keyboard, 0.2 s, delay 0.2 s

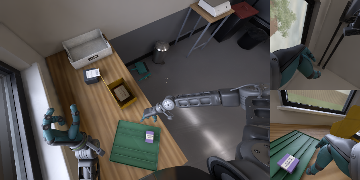R 91 782 84, -5 92 -39, -100 -4 4, 55, tips 15 -2 125, 15 93 127, 6 44 74, -10 40 66. L -206 302 60, 17 -54 83, 57 74 36, 25, tips 15 -19 124, 16 -75 126, 6 -44 74, -10 -40 66. Base. Head -22 68. Camera 897, 0 93 38, 100 0 0

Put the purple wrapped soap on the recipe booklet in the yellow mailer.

R> d8 f1 s11 k2 e1 x2 thumb 0 3 1 index 0 -1 2 middle 0 0 -1 ring 0 0 -1 L> x1
